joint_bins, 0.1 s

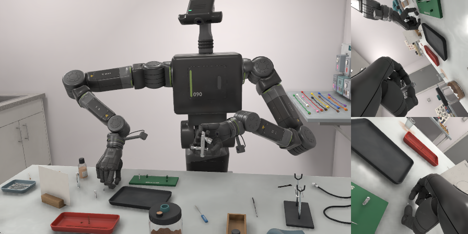R joints 75 83 -112 130 16 -54 89, 352 -349 -2, 6 -2 -100, 98 -17 6, 5, tips 17 33 106, 18 61 108, 6 44 74, -10 40 66, -22 39 59. L joints 27 25 -45 122 38 -39 -78, 445 -45 152, 91 -33 -24, 34 94 0, 0, tips 20 -35 106, 19 -54 108, 7 -45 63, -10 -43 56, -22 -42 51. Torso joints 370. Base. Camera 1378 -68 502, -97 -5 -24, -4 100 -4

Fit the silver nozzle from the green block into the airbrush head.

128 128 128 128 128 128 128 13 128 128 128 128 128 128 128 128 128 128 128 128 128 128 128 128 128 128 128 128 128 128 0 128 128 128 128 128 128 128 128 128 128 128 128 128 128 128 128 128 128 128
